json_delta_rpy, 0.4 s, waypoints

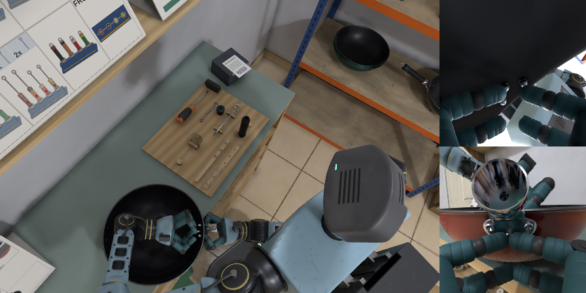R 276 198 51, 51 84 21, 86 -52 -2, 0, tips 19 -11 108, 19 4 107, -19 5 108, -19 -4 108. L 267 200 88, -58 -79 -18, 48 -51 71, 12, tips 19 14 109, 19 -14 109, -19 -14 109, -19 14 109. Base. Camera 105 348 1090, 32 -34 -88, -60 -80 9

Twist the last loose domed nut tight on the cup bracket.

{"right": {"position": {"x": -0.1, "y": 0.4, "z": 0.3}, "rotation": {"roll": 0.8, "pitch": 1.4, "yaw": 0.5}, "thumb": {"thumb_x": 0.0, "thumb_y": 15.0, "thumb_z": -13.0}, "index": {"index_x": 0.0, "index_y": -20.1, "index_z": -22.9}, "middle": {"middle_x": 0.0, "middle_y": -21.0, "middle_z": -24.0}, "ring": {"ring_x": 0.0, "ring_y": 21.0, "ring_z": -24.0}}, "left": {"position": {"x": -0.2, "y": -0.1, "z": 0.0}, "rotation": {"roll": -0.1, "pitch": 0.1, "yaw": 0.0}, "grip": 0.11, "thumb": {"thumb_x": 0.0, "thumb_y": 0.1, "thumb_z": -0.5}, "index": {"index_x": 0.0, "index_y": 0.3, "index_z": -0.6}, "middle": {"middle_x": 0.0, "middle_y": -0.2, "middle_z": 0.0}, "ring": {"ring_x": 0.0, "ring_y": 0.2, "ring_z": 0.0}}, "base": {"forward": 0.0, "left": -0.1, "turn_left": 0.0}}
